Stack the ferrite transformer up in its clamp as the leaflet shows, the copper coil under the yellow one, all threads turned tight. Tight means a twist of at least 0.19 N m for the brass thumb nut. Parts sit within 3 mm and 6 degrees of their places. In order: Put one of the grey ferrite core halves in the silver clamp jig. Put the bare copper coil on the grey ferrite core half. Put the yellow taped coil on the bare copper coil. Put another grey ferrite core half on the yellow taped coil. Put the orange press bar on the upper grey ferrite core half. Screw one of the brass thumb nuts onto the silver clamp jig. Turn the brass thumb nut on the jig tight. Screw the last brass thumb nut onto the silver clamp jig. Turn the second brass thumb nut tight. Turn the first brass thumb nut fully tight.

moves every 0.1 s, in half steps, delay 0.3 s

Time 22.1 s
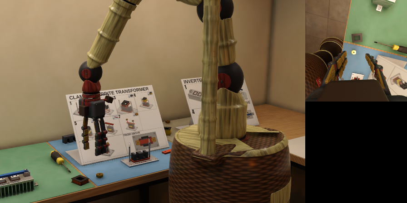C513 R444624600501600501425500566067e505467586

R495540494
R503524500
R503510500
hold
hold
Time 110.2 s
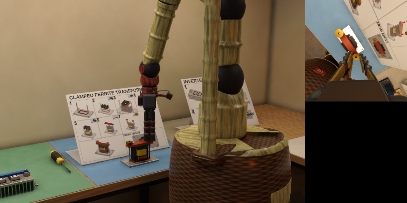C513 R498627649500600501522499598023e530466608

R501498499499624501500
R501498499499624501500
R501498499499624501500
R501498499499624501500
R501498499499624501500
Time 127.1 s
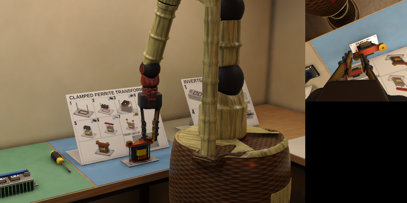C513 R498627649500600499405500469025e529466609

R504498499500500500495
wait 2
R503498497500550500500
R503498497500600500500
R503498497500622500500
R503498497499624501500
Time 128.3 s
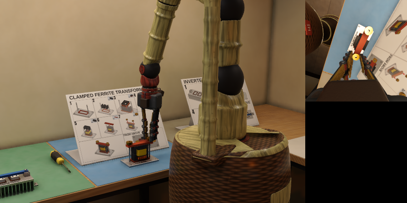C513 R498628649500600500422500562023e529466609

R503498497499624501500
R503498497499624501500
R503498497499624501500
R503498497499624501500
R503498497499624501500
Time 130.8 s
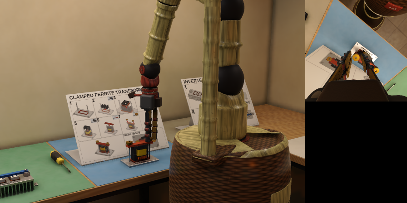C513 R498628649500600500487500401030e529466609

R503498500500376500500
R503496500500376500500
R501496499500376500500
R501498499501374499500
R501498499501374499500
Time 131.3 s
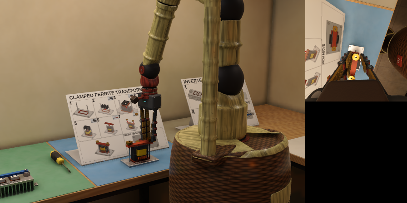C513 R498628649500600500584500446030e529466609

R501498499500376500500
R501496501500376500500
R503498500500376500500
R501498499501376499500
R501498499501376499470
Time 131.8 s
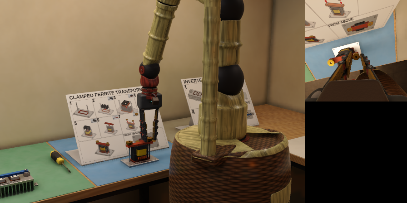C513 R498628649500600500585500552030e529466609

R501496499500376500500
R503496500500384500500
R503498500500424500500
R501498499
hold
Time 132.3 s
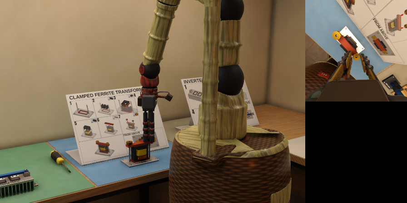C513 R498628649500600500492500600025e529466609

R501498499500500500500
hold
hold
R501498499500546500500
R501498499500594500500
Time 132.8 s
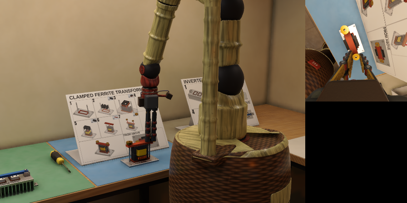C513 R498628649500600500479500598023e529466609

R501498499500614500500
R501498499500614500500
R501498499500616500500
R501498499500616503500
R501498499500616503500
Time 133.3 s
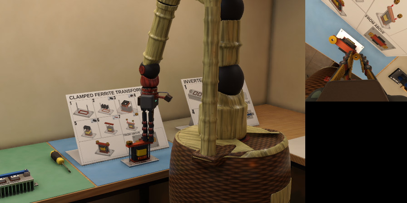C513 R498628649500600500549500587023e529466609

R501498499500614500500
R501498499499602501500
R501498499499590501500
R501496499500584500500
R501496499501584501500
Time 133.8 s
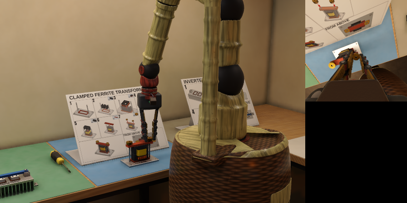C513 R498628649501600500599499513023e529466609

R503496500501582501500
R503496500500582500500
R503496500500582500500
R503496500501580501500
R503496500501562501500
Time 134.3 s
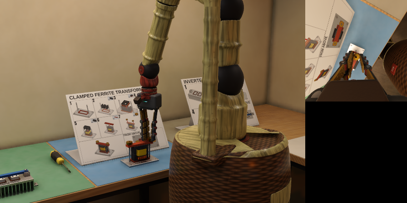C513 R498628649501600500576499435023e529466609

R503498500500474500500
hold
hold
hold
hold
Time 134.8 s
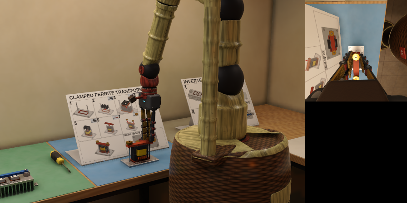C513 R498628649500600500563500422023e529466609

R501498499500520500500
R501498499500540500500
R501498499500548500500
R501498499500544500500
R503498500500534500500
R503498500500524500500
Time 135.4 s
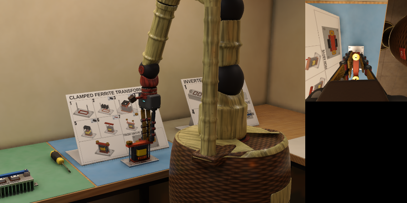C513 R498628649501600500549500413023e529466609

R503498500500514500500
hold
hold
R503498500500502500513
hold
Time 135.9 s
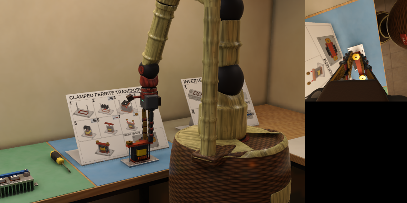C513 R498628649501600500529499404023e529466609

hold
hold
hold
hold
hold
R501496499
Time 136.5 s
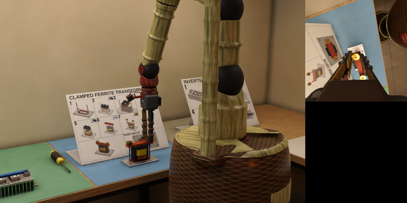C513 R498628649501600500528499404034e529466610

R501494499500498500500
R501482499500490500500
R500470497500478500500
R493466493500448500500
R484470488500418500500
R478480485500402500500
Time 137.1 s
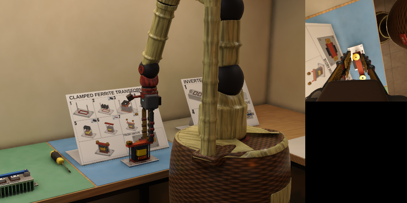C513 R498627649501600499531499405036e529466609

R478490485500398500500
R479496486500396500500
R479496486500396500500
R481496485500396500500
R481496485500396500500
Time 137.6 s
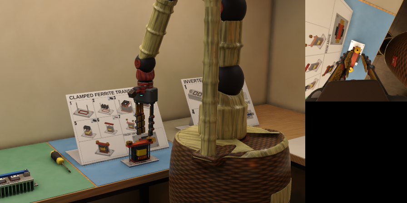C513 R493621646501600500590499456036e530463604

R478498485500394500500
R479498486500394500500
R479498486500396500500
R479496486500396500500
R478498485500396500500
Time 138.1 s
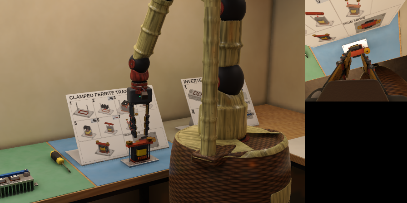C513 R488621643501600501592499539036e527463602

R478500485500396500500
R478506485500404500500
R479514486500418500500
R488526489500444500500
R496530496499470501464
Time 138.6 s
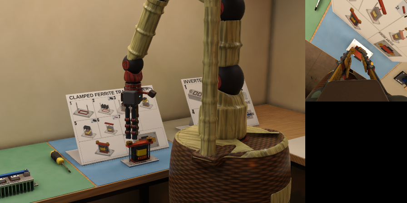C513 R481621639500600501514499599036e524464601

R500520500499488501500
R503508500
hold
R504498499
hold
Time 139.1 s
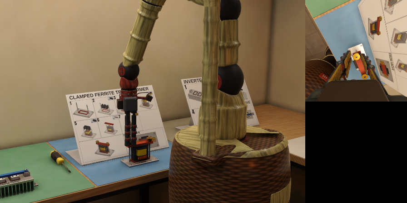C513 R478628637500600500478500598036e519467603

hold
R503498497
hold
hold
hold
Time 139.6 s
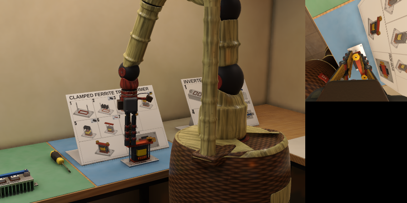C513 R478628637500600500478499598023e519467603

R503498497500546500500
R503498497500592500500
R503498497499614501500
R503498497499616501500
R503498497499618501500
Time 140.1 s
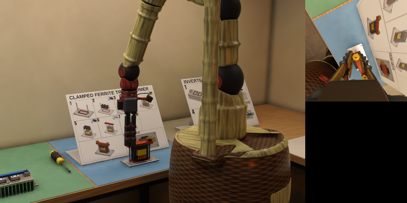C513 R478628637500600501489499599023e519467603

R503498497499618501500
R503498497499618501500
R503498497499612501500
R503498497499582501500
R503498497499550501500
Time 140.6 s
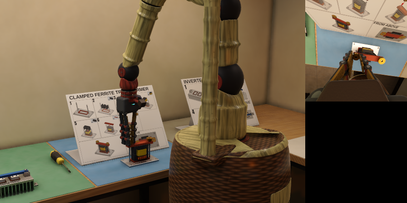C513 R478628637501600501579499561023e519467603

R503498500500498500500
hold
hold
hold
hold
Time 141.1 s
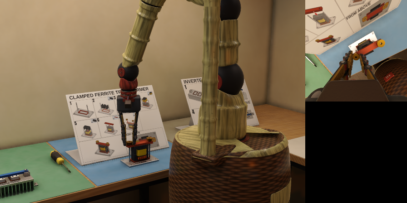C513 R478628637501600501599499513023e519467603

R501496499500520500500
R501496499500540500500
R503496500500548500500
R503496500500544500500
R503496500500534500500
R503496500500524500500
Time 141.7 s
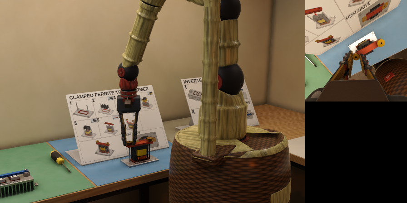C513 R478628637501600501600499501023e519467603

hold
hold
R503496500500502500500
hold
R503496500500502500522
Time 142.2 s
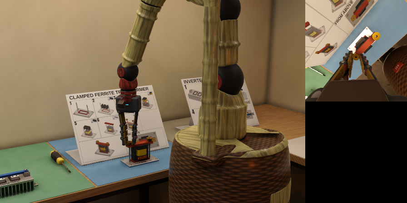C513 R478628637501600500597499475023e519467603

hold
hold
hold
hold
hold
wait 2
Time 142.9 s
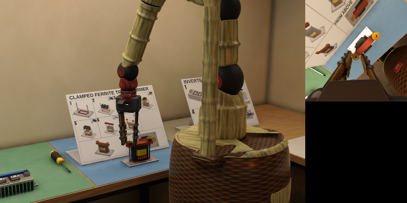C513 R478628637501600500597499474036e519467603

R503496500
R503486500
R504472499
R507450496
R513432491
R526422482
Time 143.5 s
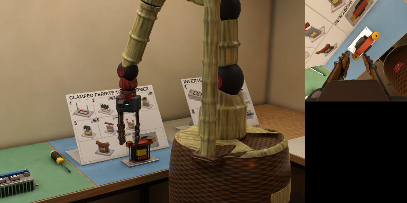C513 R478626637501600500597499474045e520466602

R541428468
R550440463
R549452464
R540466472
R528476480
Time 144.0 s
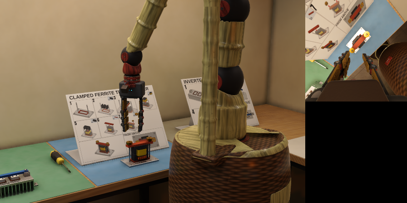C513 R484609632501600501597499474045e536456590

R516488488
R509494495
R506496497
hold
hold
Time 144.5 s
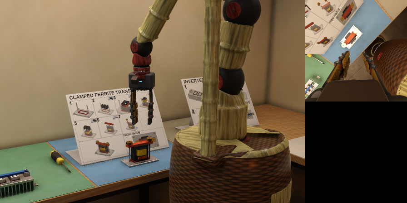C513 R491603626501600501597499474045e543453584

hold
hold
hold
R504498502
hold
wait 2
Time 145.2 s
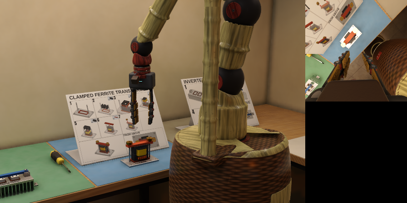C513 R491603626501600500597499474045e544453584

hold
hold
hold
hold
hold
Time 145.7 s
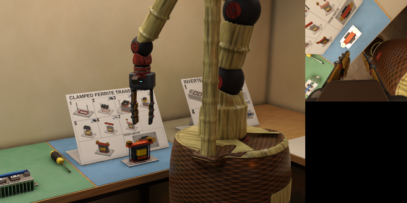C513 R492603626501600500597499474045e544453584

hold
hold
hold
hold
hold
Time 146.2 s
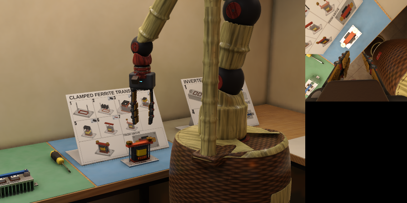C513 R492603626501600500597499474045e544453584

done
